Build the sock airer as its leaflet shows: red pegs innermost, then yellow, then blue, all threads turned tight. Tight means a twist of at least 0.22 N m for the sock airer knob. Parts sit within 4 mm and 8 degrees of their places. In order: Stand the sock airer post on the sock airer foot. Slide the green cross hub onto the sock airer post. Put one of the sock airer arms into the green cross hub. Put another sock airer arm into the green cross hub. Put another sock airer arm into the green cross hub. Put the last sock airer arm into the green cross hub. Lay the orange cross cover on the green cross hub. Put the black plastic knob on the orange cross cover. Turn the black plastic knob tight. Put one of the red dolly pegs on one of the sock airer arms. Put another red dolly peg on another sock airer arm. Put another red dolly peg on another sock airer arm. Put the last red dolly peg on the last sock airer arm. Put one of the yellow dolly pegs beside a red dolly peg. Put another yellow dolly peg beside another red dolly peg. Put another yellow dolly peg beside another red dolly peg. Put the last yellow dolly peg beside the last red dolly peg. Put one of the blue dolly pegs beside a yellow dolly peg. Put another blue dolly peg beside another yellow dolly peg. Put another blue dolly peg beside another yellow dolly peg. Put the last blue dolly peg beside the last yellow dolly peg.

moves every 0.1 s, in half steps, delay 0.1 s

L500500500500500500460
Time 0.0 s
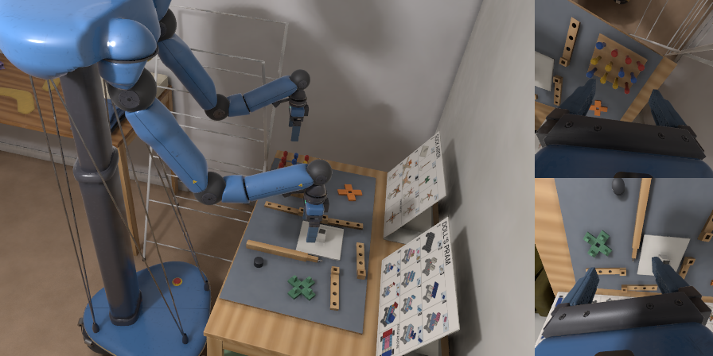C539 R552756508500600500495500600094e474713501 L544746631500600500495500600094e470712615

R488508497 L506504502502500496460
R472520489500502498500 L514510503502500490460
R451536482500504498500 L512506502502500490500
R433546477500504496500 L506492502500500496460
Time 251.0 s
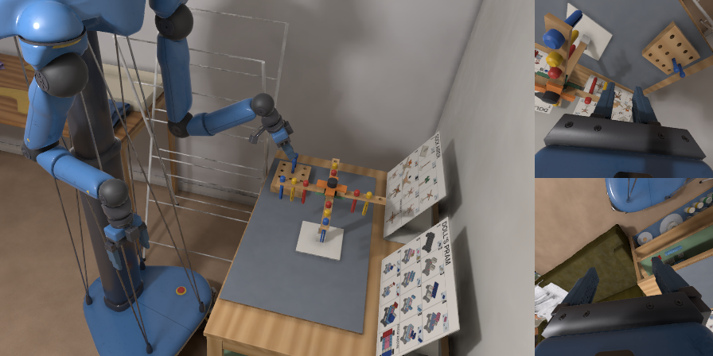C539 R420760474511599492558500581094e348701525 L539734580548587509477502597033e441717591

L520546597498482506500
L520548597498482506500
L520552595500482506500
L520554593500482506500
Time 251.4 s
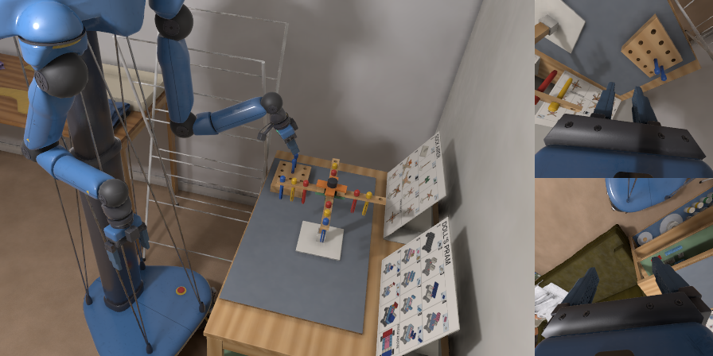C539 R420760474511599492558500581094e348701525 L544744602542590514464502593033e443717591

L518558589498484506500
L518564585498484506500
L515568571500486506500
L510568556500490504500
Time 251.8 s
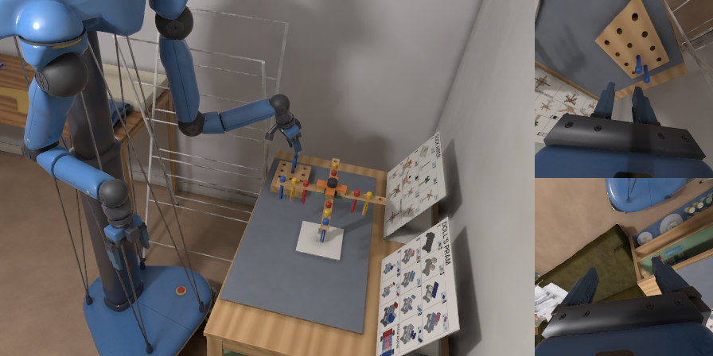C539 R420760474511599492558500581094e348701525 L548757622535592518452501588033e450716594

L507560536500494502500
L505546518
L500532506
L500522502
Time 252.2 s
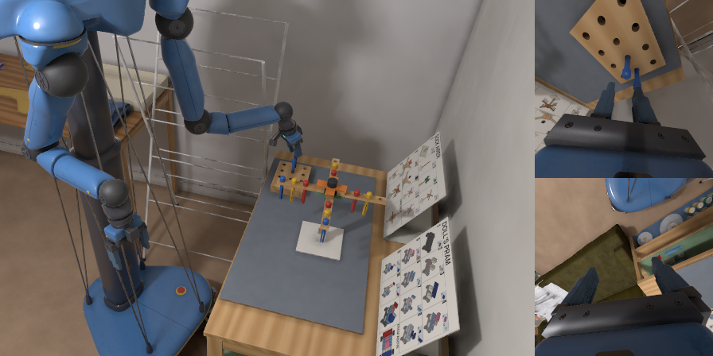C539 R420760474511599492558500581094e348701525 L550770631532593519448501585033e454715596

L500510500
L500502498
hold
hold
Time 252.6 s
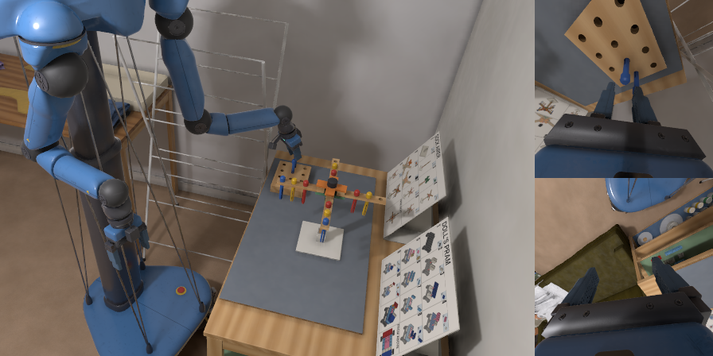C539 R420760474511599492558500581094e348701525 L550773631532593519448500585033e454715596

L500514500
L500526500
L500526500
L500520500
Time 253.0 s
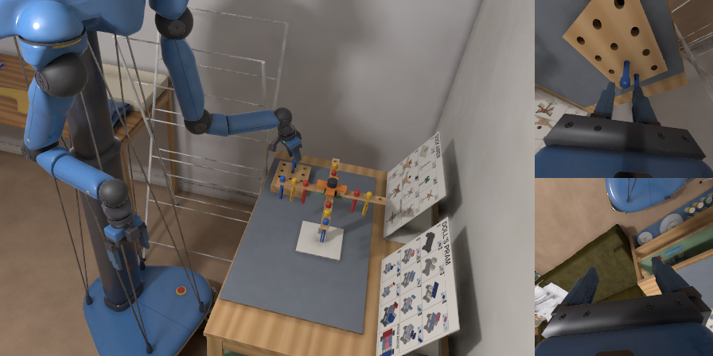C539 R420760474511599492558500581094e348701525 L549775631532593519448500585033e454715596

L500514500
L500508500
L500504500
hold
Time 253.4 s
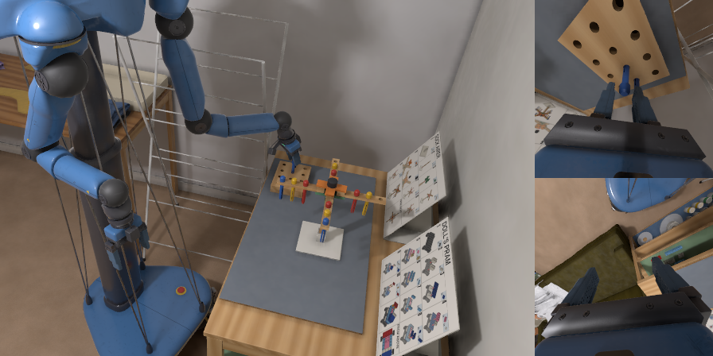C539 R420760474511599492558500581094e348701525 L550779631532593519448500585033e455715596

hold
L500498500500498502467
hold
L500500500500500500500
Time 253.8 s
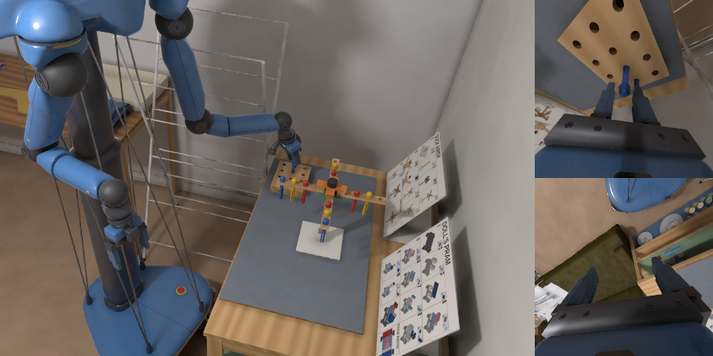C539 R420760474511599492558500581094e348701525 L550779631531593520447500585033e455715596

hold
hold
hold
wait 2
L500476500
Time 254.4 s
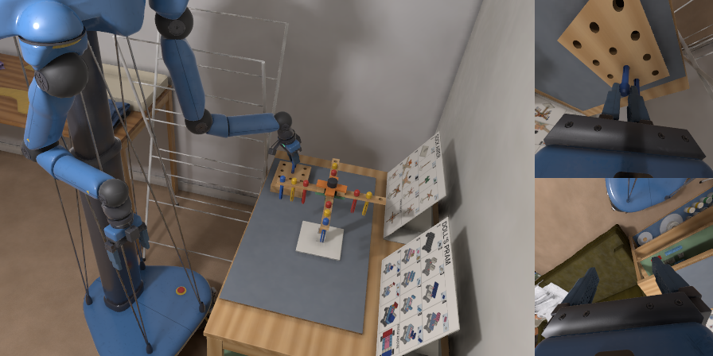C539 R420760474511599492558500581094e348701525 L550779631532593520447500585018e455715596

L500448500
L504422496
L507406488
L517398473
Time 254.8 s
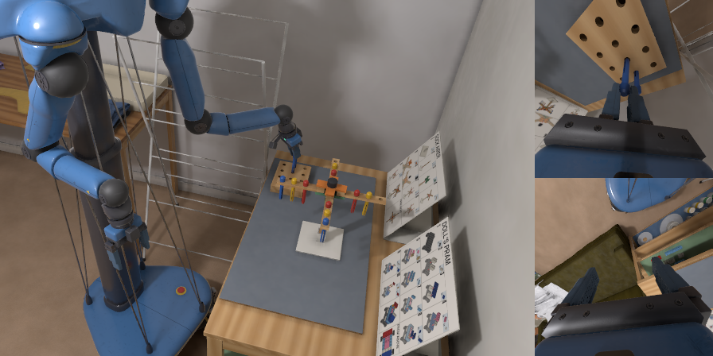C539 R420760474511599492558500581094e348701525 L550769631532593520447500585018e455715596

L528402461
L536410450500500500500
L540414444
L542418440500500498500
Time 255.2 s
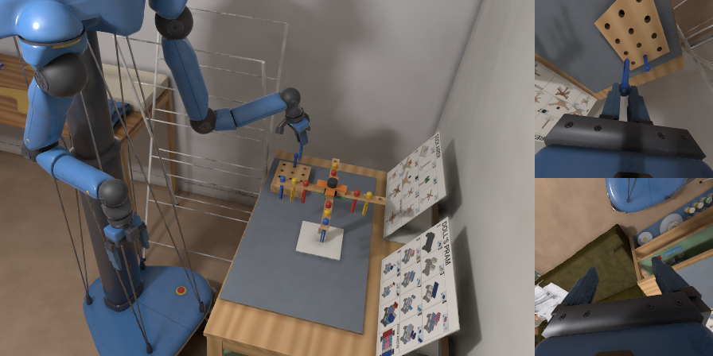C539 R420760474511599492558500581094e348701525 L555748623532593520447500585018e461714596

L541420438
L543424436
L545424434
L545426432500500500500
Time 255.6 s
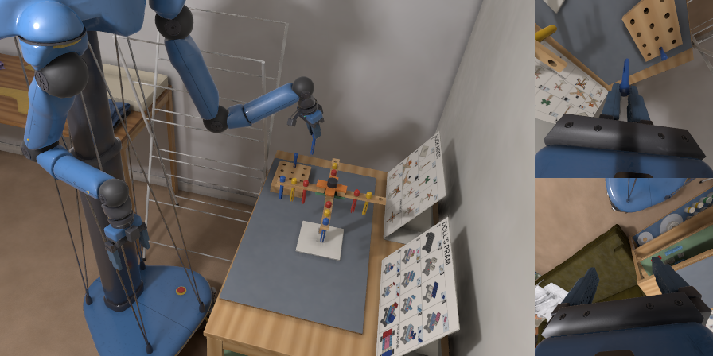C539 R420760474511599492558500581094e348701525 L563732611533592520447500585018e473710593

L545430430
L547436428
L547444430
L539470438500500502500
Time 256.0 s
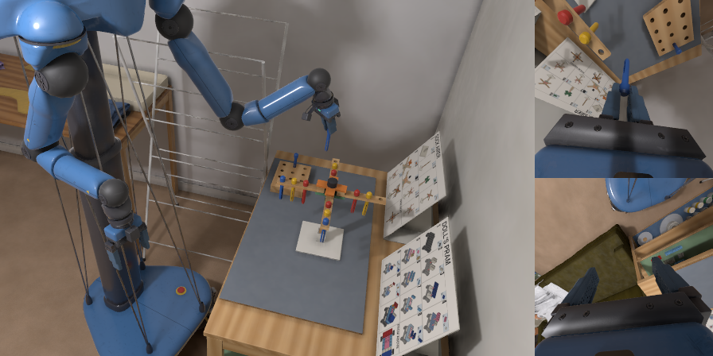C539 R420760474511599492558500581094e348701525 L575715594533592520447500585018e488703587

L530496451
L517516471500498502500
L505526488
L500522498
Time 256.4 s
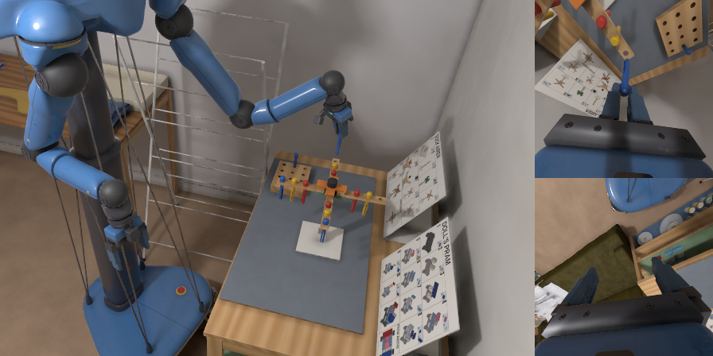C539 R420760474511599492558500581094e348701525 L581713583531593521446499584018e495698582

L498516502
L500510502
L500506500
hold
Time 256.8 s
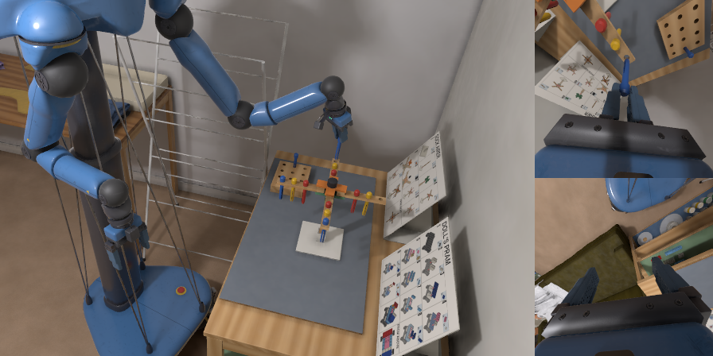C539 R420760474511599492558500581094e348701525 L581717583531593521446499584018e493699582

hold
hold
L498504500498500500500
L498510498
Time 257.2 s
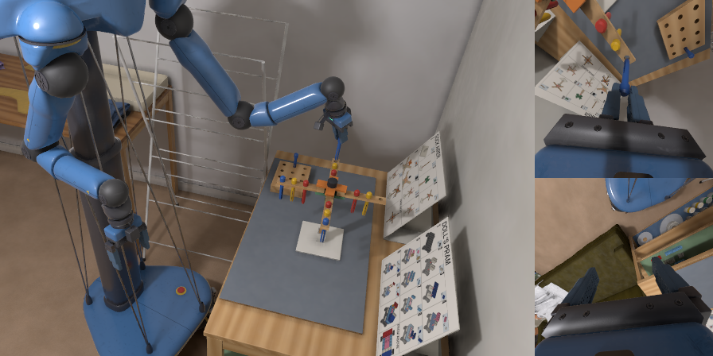C539 R420760474511599492558500581094e348701525 L581717583531593521446499584018e493699582

L498514500
L500514500
L500518508496500498500
L501522514494500498500
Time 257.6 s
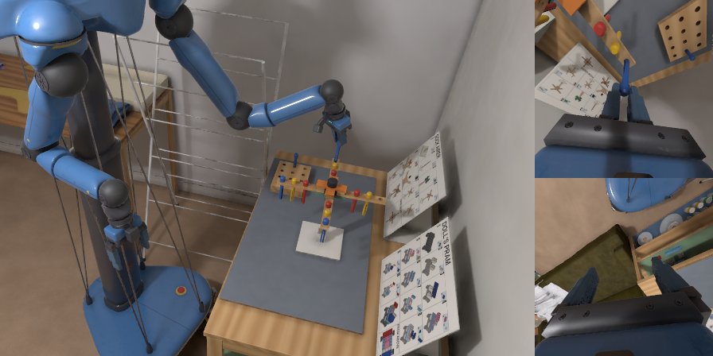C539 R420760474511599492558500581094e348701525 L581720583531593520446500584018e492700583

L500520510
L500516506
hold
hold
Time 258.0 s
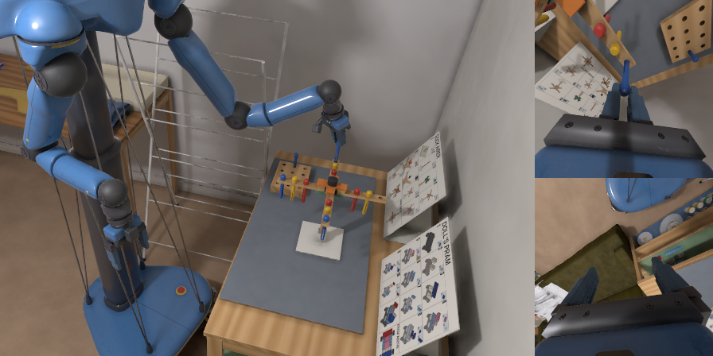C539 R420760474511599492558500581094e348701525 L581722585532593517446503584018e491701584

hold
hold
L500538500498500502500
L500568500498500504500
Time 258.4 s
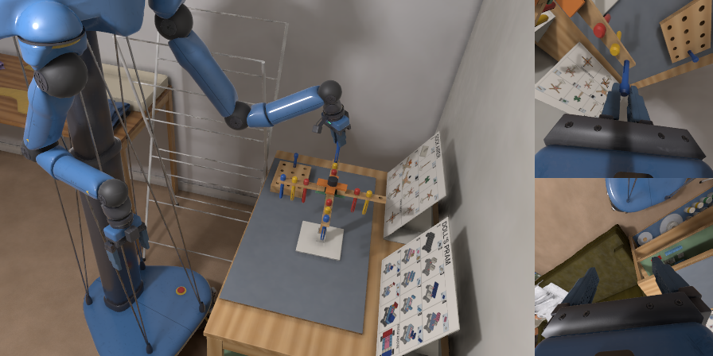C539 R420760474511599492558500581094e348701525 L581723585532593517446503584018e491701584

L500582498
L500582498
L498572498
L498558498
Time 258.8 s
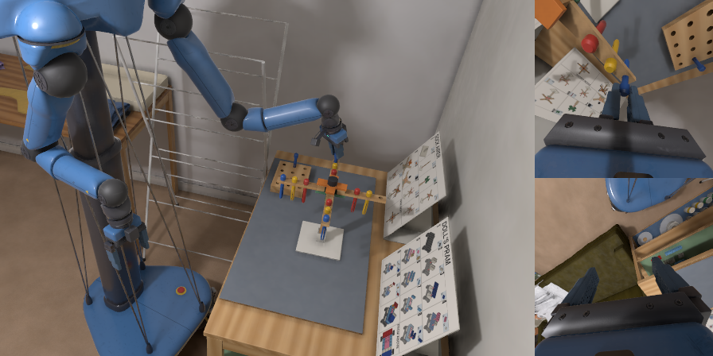C539 R420760474511599492558500581094e348701525 L581737584531593517446503584018e487703585

L498538500
L498520500
hold
hold
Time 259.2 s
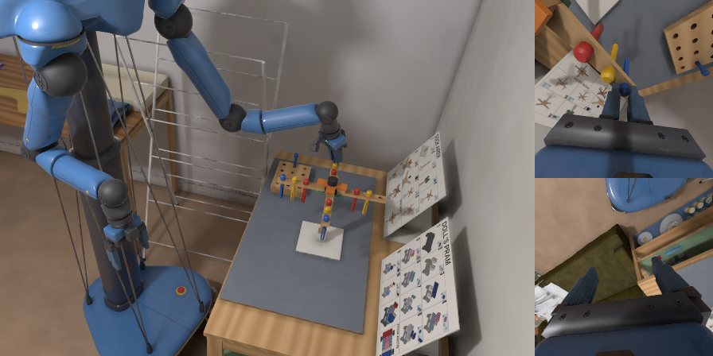C539 R420760474511599492558500581094e348701525 L581741584531593517446503584018e486704585

L498502492504502502500
L498490488506500500512
L498490490504500500500
hold
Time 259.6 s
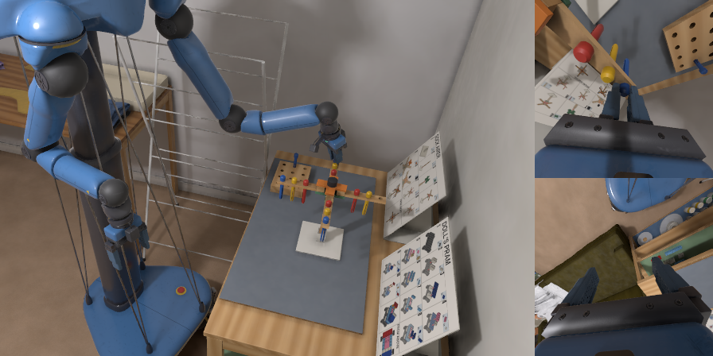C539 R420760474511599492558500581094e348701525 L581740583532593520446501584018e486704584

hold
L500494500
L500476500
L498458504
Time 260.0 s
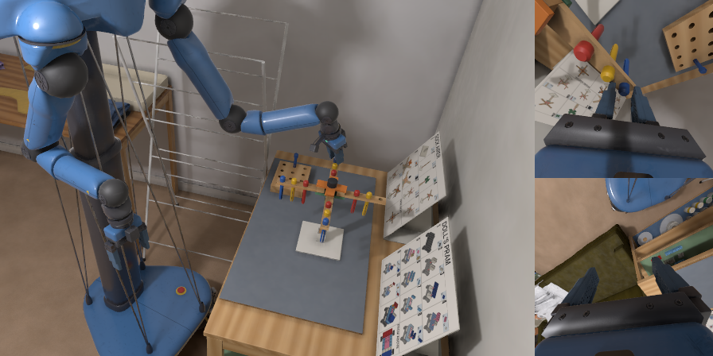C539 R420760474511599492558500581094e348701525 L581738583532593520446500584030e486704584

L487452527502500498500
L474458553504500496500
L463486574504502494500
L460516586504502494503
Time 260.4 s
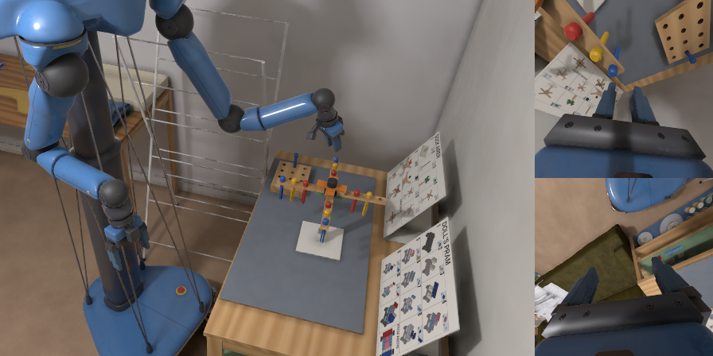C539 R420760474511599492558500581094e348701525 L577729590534592521447500585030e485705585

L460536588504500494500
L459544584504500494500
L461548582504502494500
L461548580504502494500
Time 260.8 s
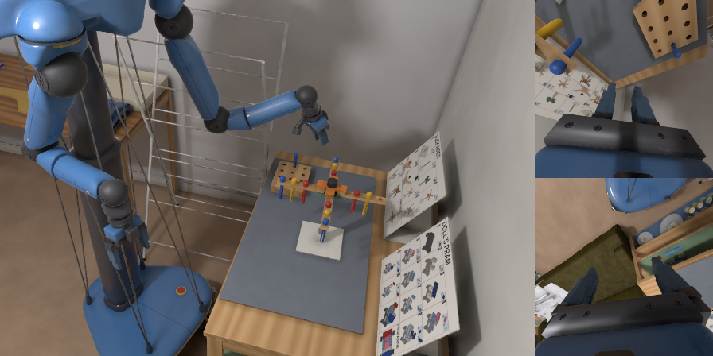C539 R420760474511599492558500581094e348701525 L568737609539589523447501585033e472711592

L461548580504500496500
L461548580506500496500
L463550580506500494500
L463548576
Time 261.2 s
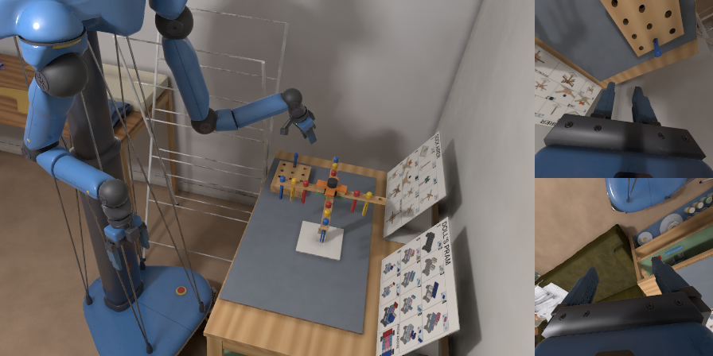C539 R420760474511599492558500581094e348701525 L560748627542587525448500586033e460714595

L469540563504500496500
L474532551
L483522535502498498500
L489516522502498498500
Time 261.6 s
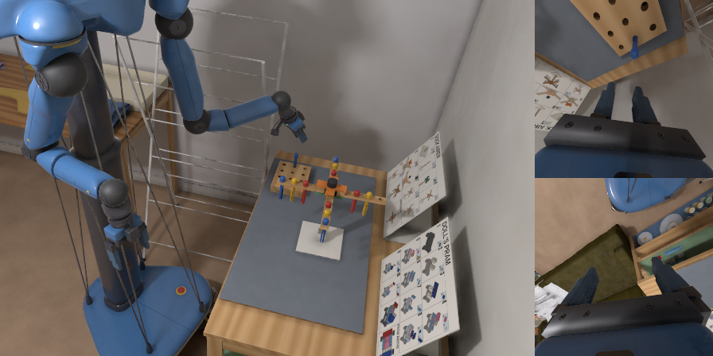C539 R420760474511599492558500581094e348701525 L554756640545585527448500585033e453716596

L495508512
hold
hold
hold
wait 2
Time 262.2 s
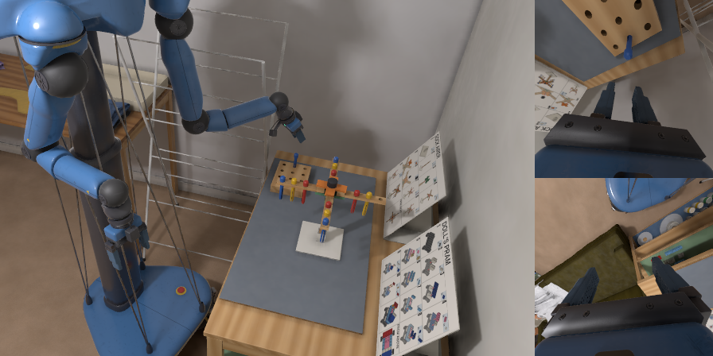C539 R420760474511599492558500581094e348701525 L553758642545585528448500585033e452716596

R500510500e500510500 L500508500e500510500
R500526500e500526500 L500526500e500526500
R500540500e500538500 L500542500e500538500
R500548500e500542500 L500548500e498542500
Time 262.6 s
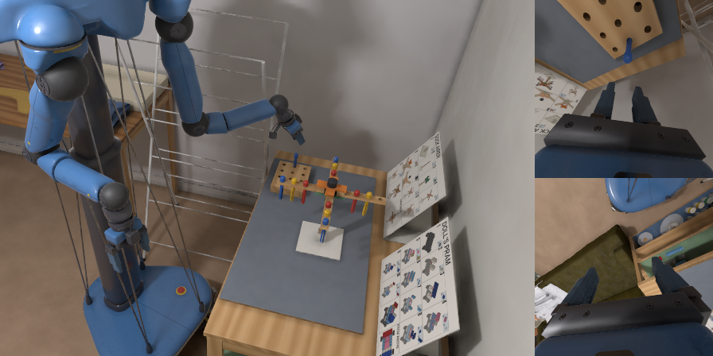C539 R420764474511599492558500581094e348704525 L553762642545585528448500585033e452718596

R500548500e500542500 L500548500e498542500
R500542500e500542500 L500542500e500542500
R500530500e500542500 L500530500e500542500
Re500524500 Le500524500
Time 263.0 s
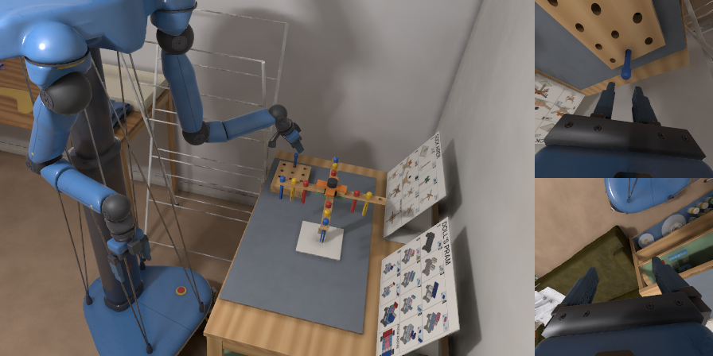C539 R420774474511599492558500581094e348713525 L553772642545585528448500585033e452728596

hold
L500498500
hold
hold
L500514500
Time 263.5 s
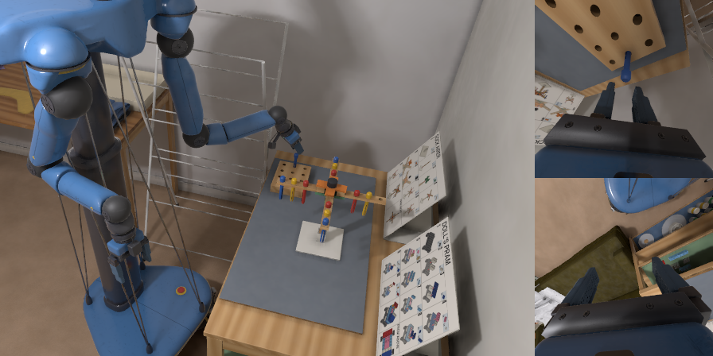C539 R420775474511599492558500581094e348716525 L553772642545585528448500585033e452731596

L500528500
L500528500
L500520500
L500514498
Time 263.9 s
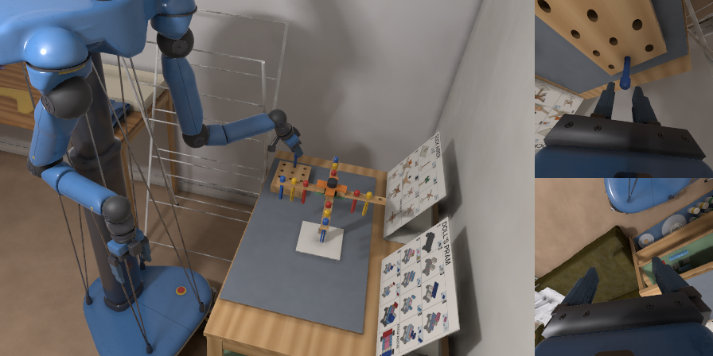C539 R420775474511599492558500581094e348716525 L553777642545585528448500585033e452731596

L500508498
L500504500
hold
hold
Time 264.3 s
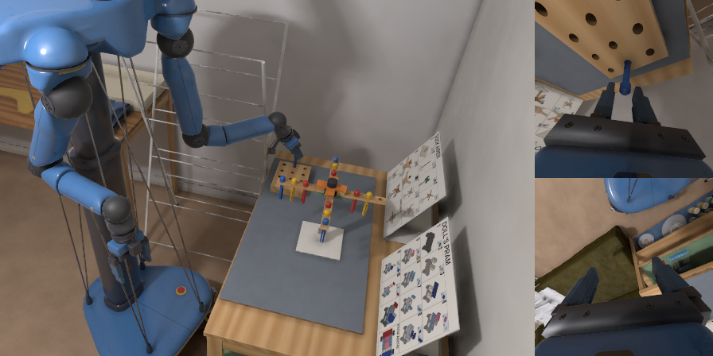C539 R420775474511599492558500581094e348716525 L553779642545585528448500585033e452731596

L500500500500500500467
hold
hold
hold
hold
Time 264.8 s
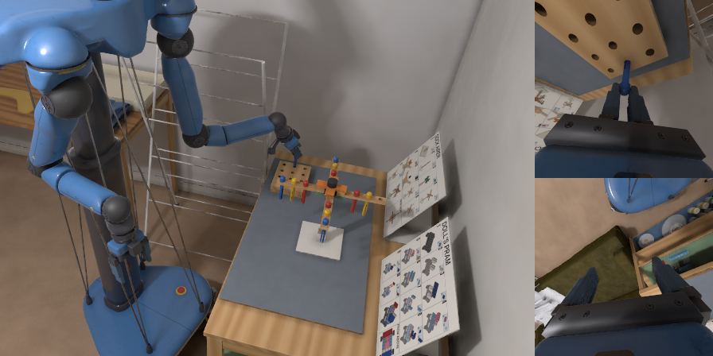C539 R420775474511599492558500581094e348716525 L553779642545585528448500585018e452731596

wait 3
L498476500
L500448498
L506424494500502500500
L513410483500504500500
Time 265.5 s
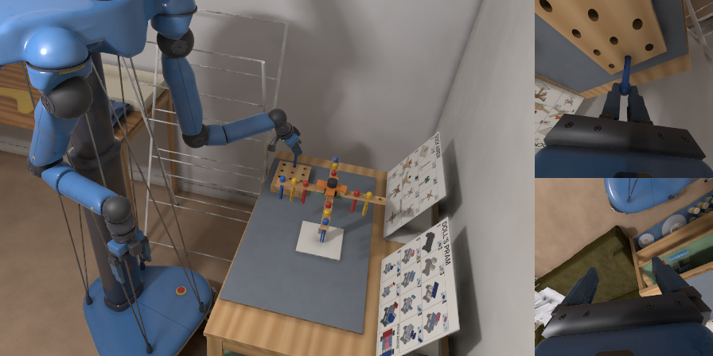C539 R420775474511599492558500581094e348716525 L553774642545585528448500585018e452731596

L525410465500508498500
L538418446500512498500
L547428434500516498500
L553438428500516496500
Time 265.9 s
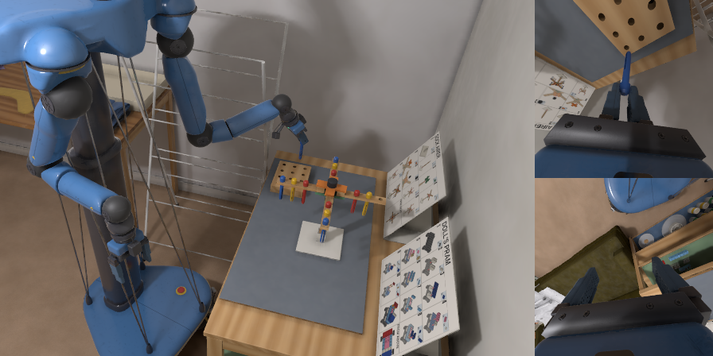C539 R420775474511599492558500581094e348716525 L556757636547584526452500587018e457730597

L555446424500516496500
L555448420500518496500
L555450420500518496500
L555454420500518496500
